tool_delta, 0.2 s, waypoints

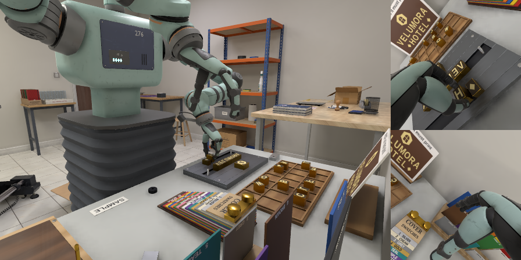R 32 53 415, 0 100 0, 76 0 -65, 81, tips 13 -10 103, 18 89 104, 3 90 105. L 54 261 742, -9 99 8, -75 -12 65, 11, tips 13 -23 104, 12 -56 105, 6 -38 53. Base. Camera 303, 0 22 98, 100 0 0

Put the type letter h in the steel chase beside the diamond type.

R500500500 L500499504500501501489t501487496i502513496m500500500
